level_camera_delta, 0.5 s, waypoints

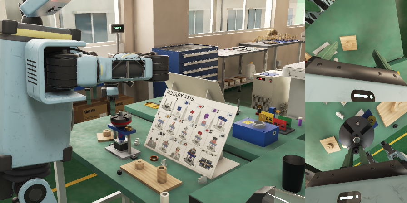R -187 445 1361, 0 100 0, 20 0 -98, 19. L -318 442 1568, 0 100 0, 9 0 100, 106. Base. Camera 643, 0 28 96, 100 2 0

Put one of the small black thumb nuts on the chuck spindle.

R501503501499624500482 L500500500500500500500 B500500500
